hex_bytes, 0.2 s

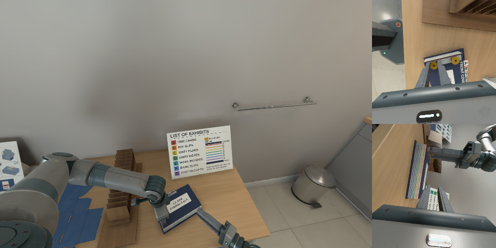R 64 749 315, -76 5 65, -4 -100 3, 24. L -113 773 305, 1 100 0, -41 0 91, 24. Base. Camera 852, 0 59 81, 100 0 0

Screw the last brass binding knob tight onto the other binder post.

800800800800800800CF880180180080C7F0CE7DCF800800800
